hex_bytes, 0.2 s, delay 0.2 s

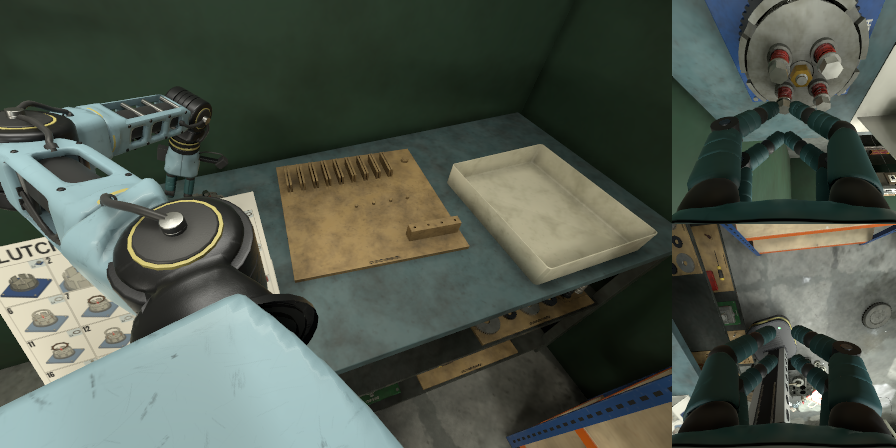R 461 366 -100, 0 100 0, 25 0 -97, 15, tips 19 -16 131, 19 15 131, -19 16 131, -19 -16 131. L -372 516 551, -39 92 -8, 19 0 -98, 8, tips 19 12 130, 19 -12 131, -19 -5 129, -19 6 128. Base. Head 58 49. Camera 640, 0 75 66, 100 0 0

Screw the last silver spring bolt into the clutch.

800800800800800800DE3800800800800800800800800800800800800800800800800800800D9E80080C800800800800800800800800800800800800800800800
